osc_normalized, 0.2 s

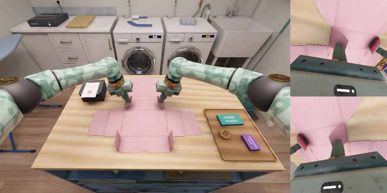R 571 -87 55, 0 25 -97, -1 -97 -25, 0. L 572 93 54, 0 -25 -97, 0 -97 25, 0. Base. Head 0 47. Camera 133 0 553, 68 0 -73, 0 -100 0

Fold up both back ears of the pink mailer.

[0.001, 0.076, -0.096, 0.056, -0.001, -0.004, 1.00, 0.000, -0.078, -0.091, -0.050, -0.001, -0.001, 1.00, 0.000, 0.000, 0.000, 0.000, 0.000]
